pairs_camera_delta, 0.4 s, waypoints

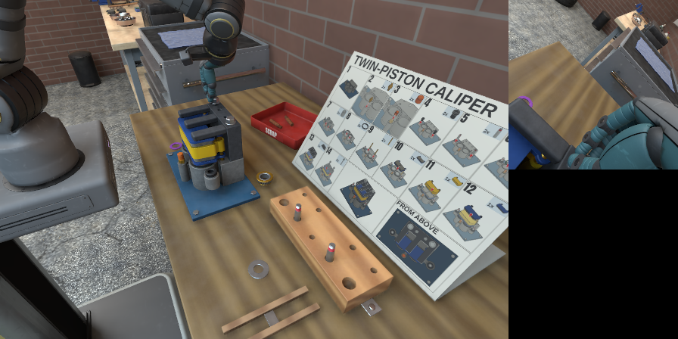R -98 -170 670, 3 79 62, -40 -56 73, 2, tips 20 31 103, 19 44 104, 5 48 104. Base. Camera 457, -3 -79 -62

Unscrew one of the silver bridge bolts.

position x=+4 y=+0 z=-2 rotation rx=-1.6 ry=-49.9 rz=-38.9 grip=-2 thumb thumb_x=-5 thumb_y=+14 thumb_z=-5 index index_x=-1 index_y=-5 index_z=-2 middle middle_x=+0 middle_y=-8 middle_z=-2 | base forward=+0 left=+0 turn_left=+0.0
